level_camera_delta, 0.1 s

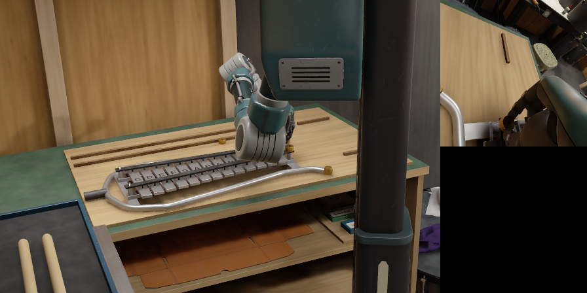R 131 625 1628, 2 100 -1, 98 -2 -21, 5, tips 12 33 123, 16 61 125, 7 45 62, -10 43 56, -22 42 51. Base. Camera 692, -2 37 93, 100 5 0

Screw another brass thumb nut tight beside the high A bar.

R500499501500523499495t509524491i504476490m500500500r500499500l500500500 B500500500
